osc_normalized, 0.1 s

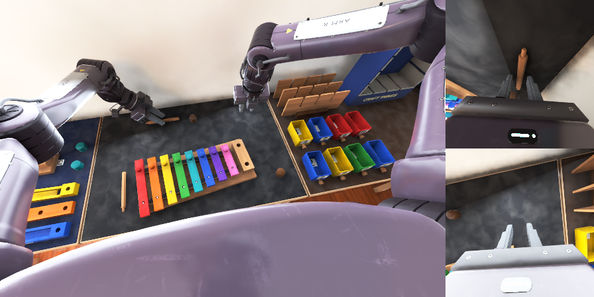R 560 -188 863, 25 -2 -97, -10 -100 0, 30. L 641 154 781, -1 -54 -84, 100 -1 0, 30. Base. Camera 122 -13 1368, 48 -9 -87, -19 -98 0

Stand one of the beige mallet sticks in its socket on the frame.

[0.000, 0.000, 0.000, 0.000, 0.000, 0.000, 0.46, 0.001, -0.002, -0.010, 0.000, 0.000, 0.000, 1.00, 0.000, 0.000, 0.000]
